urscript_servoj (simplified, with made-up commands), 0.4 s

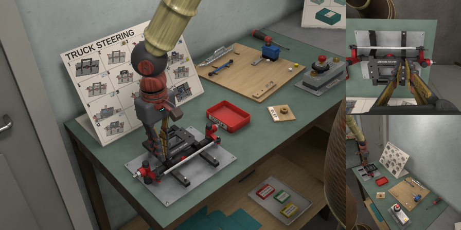R joints -48 33 37 79 0 31 39, 436 443 957, 0 -1 -100, -15 99 -1, 13. Torso joints 415. Base. Camera -200 773 1621, 68 -40 -61, -55 -83 -7
servoj([-0.8295, 0.5756, 0.6448, 1.3776, -0.0045, 0.5442, 0.6847])
rq_move(230)
set_torso([0.415])
set_base([0.000, 0.000, 0.0000])

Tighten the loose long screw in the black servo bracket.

servoj([-0.8232, 0.5729, 0.6463, 1.3814, 0.0095, 0.5422, 0.4308])
rq_move(239)
set_base([0.000, 0.000, 0.0001])
